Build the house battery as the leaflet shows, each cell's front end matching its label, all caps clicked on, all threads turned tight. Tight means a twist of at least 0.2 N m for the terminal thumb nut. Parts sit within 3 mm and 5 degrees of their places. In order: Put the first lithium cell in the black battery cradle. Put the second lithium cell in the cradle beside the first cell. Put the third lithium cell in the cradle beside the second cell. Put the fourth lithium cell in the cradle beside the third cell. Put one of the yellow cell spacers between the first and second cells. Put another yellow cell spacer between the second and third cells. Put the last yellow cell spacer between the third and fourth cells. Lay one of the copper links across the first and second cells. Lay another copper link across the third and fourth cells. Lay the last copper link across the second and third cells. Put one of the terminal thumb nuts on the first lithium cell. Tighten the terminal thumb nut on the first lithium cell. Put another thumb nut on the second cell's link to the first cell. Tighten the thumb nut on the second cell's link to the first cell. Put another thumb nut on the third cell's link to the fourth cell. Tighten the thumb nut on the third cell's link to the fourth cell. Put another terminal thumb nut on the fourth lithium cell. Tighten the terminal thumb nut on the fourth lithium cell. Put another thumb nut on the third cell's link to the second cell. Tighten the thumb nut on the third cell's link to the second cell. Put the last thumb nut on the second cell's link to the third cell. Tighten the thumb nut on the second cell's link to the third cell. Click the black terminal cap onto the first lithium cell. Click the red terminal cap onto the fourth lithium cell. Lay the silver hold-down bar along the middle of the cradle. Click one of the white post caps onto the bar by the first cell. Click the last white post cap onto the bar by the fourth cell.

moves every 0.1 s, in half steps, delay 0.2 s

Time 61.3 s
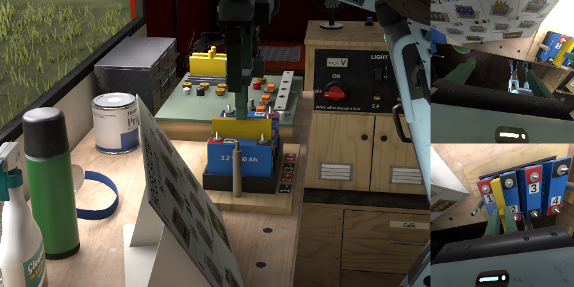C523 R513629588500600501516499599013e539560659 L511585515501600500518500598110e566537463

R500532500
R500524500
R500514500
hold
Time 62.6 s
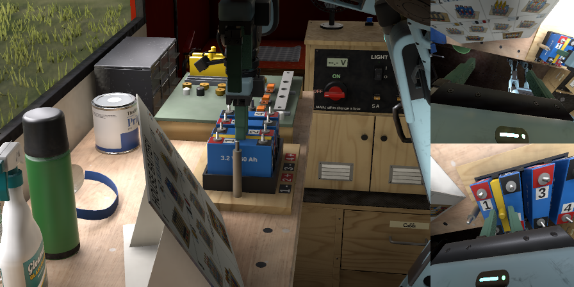C523 R513638588500600501515499599026e538565658 L511585515501600500518500598110e566537463

R496440539
R492460573e522478565
R489482604e528486585
R484494625
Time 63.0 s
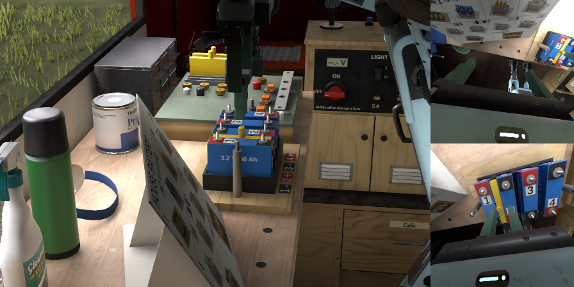C523 R513627591499600501516499599026e540560663 L511585515500600500518500598110e566537463

R484500632
R485502634
R485502634e552510590
R486502636e557506583
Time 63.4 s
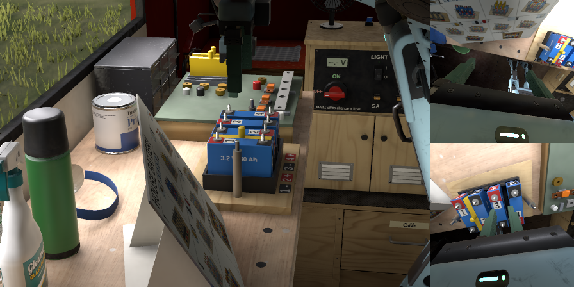C523 R510624616500600500516500599026e548559683 L511585516501600500518500598110e566537463

R486500636
R485502634
R485500634500502500510
R485502634e549516548
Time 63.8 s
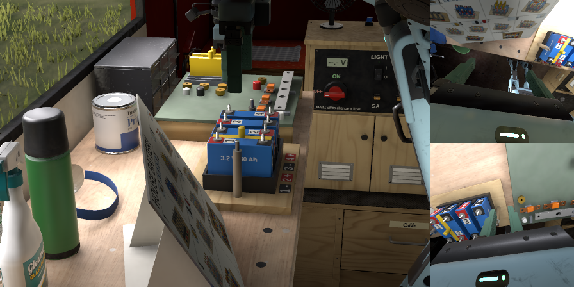C523 R507625645500600500515500599026e559562701 L511585515501600500518500598110e566537463

R483502635502500499496e547512540
R484500632e537510530
R485502634
R485502634501502502500
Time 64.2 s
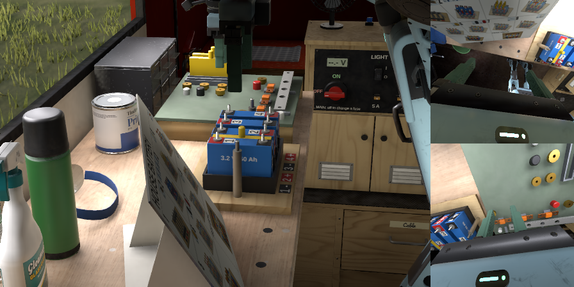C523 R503625674501600500516500599029e570566713 L511585516500600500518500598110e566537463

R485502634
R483500635e508510507
R485500627e495504498
R487500612e485508494
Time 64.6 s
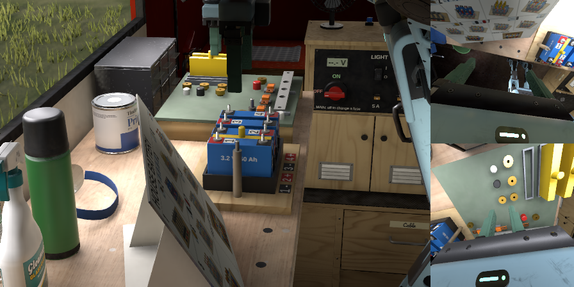C523 R501625703501600500517500599029e576570718 L511585516501600500518500598110e566537463

R488504591e484508491
R491510562
R492510536
R497516515
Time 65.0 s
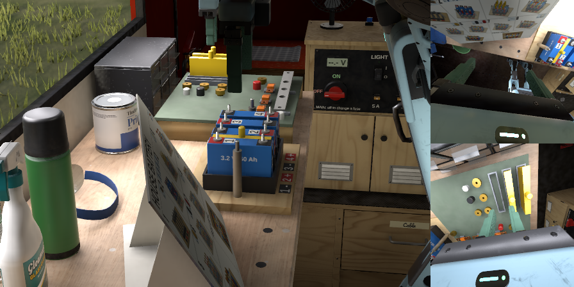C523 R498626728501600500517500599029e574572717 L511585516501600500518500598110e566537463

R497512504
hold
hold
hold
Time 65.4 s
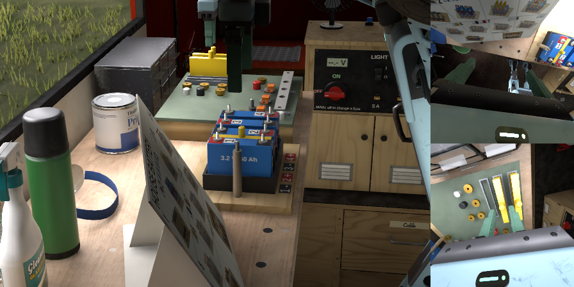C523 R497629733501600500516500599029e572573716 L511585515501600500518500598110e566537463

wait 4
R502508499
R502520499500502500500
R500532500
R500534500
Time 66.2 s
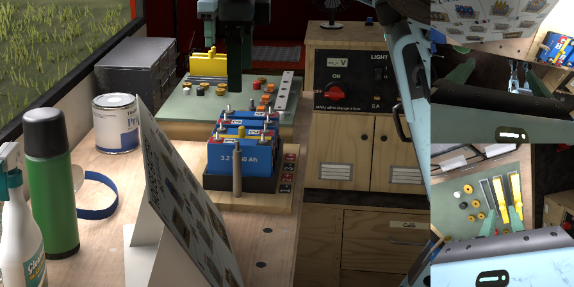C523 R497629732501600500517499599029e573573716 L511585515501600500518500598110e566537463

R500530500
R500520500
hold
R500502500500500500471
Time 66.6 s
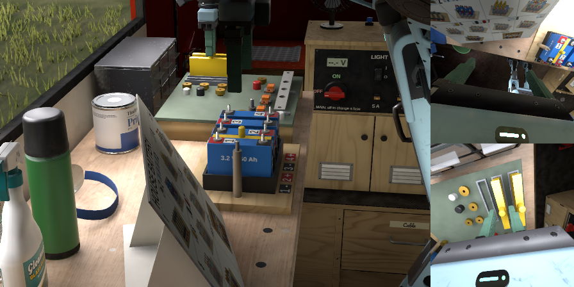C523 R497636732501600500517499598029e573576717 L511585516501600500518500598110e566537463

R500500500
hold
hold
R500498500
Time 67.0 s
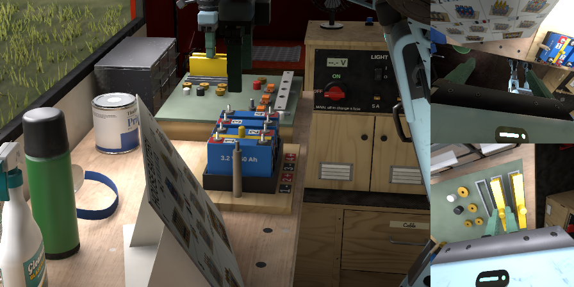C523 R497637732501600500517499598013e573577717 L511585515501600500518500598110e566537463

R500488500
R500472500
R501448490
R503432476e508464498
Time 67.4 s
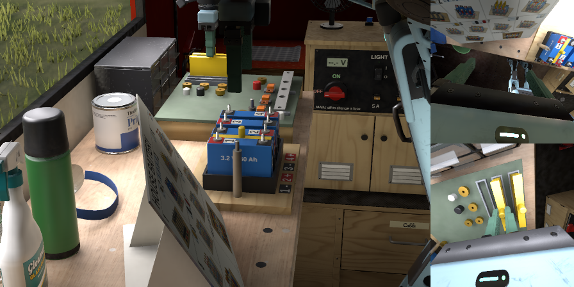C523 R497635732501600500517499598013e573577717 L511585516501600500518500598110e566537463

R508438441
R514458405
R517474381
R518482371499498498500e506482499
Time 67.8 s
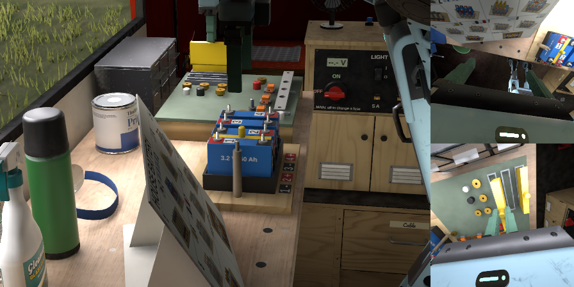C523 R499623723501600501517499598013e575571717 L511585515501600500518500598110e566537463

R518484367e498476492
R517484365
R519486364
R518482362
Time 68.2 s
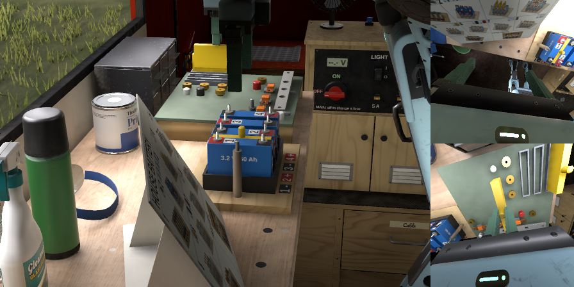C523 R502619697501600501517499599013e577566717 L511585516501600500518500598110e566537463

R521484363e466472466
R519484364e462468459
R519484364e455472452
R520486366499498498500e449474444
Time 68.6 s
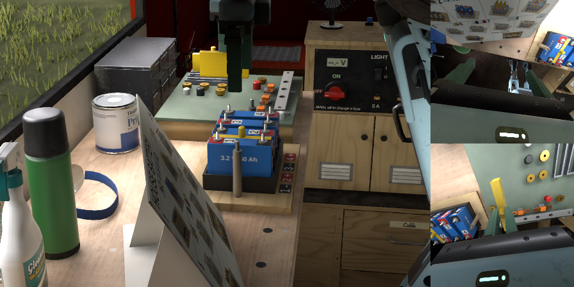C523 R506615668500600501517499599013e571562712 L511585516500600500518500598110e566537463

R518484367e451472436
R518484367e450476429
R517482365e452474421
R518486367e454474413
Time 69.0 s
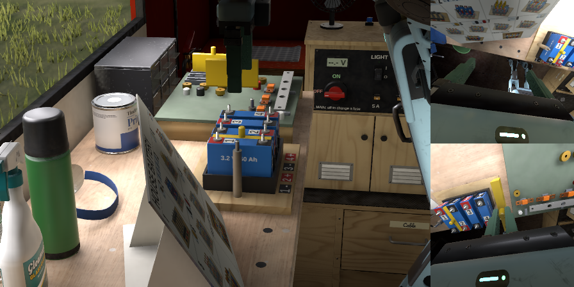C523 R510612639501600501516499599013e561556700 L511585516501600500518500598110e566537463

R517488374498498501500e459480413
R517494386e466484414
R513514415
R508536448
